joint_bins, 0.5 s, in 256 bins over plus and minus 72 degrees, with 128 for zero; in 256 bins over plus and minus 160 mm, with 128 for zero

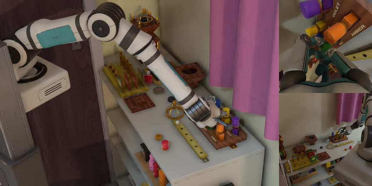R joints 63 65 77 -116 -56 -59, 511 -484 86, 69 28 -67, -54 81 -22, 31, tips 0 -27 147, -22 7 87, -9 -14 111, -16 22 147, -39 -13 146. Torso joints 766. Base. Camera -594 -1286 1115, 57 61 -55, 69 -72 -8

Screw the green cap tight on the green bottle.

128 128 128 128 128 128 31 128 136 128 128 128 128 128 128 128 133 122 128 128 128 128 128 128 128 128
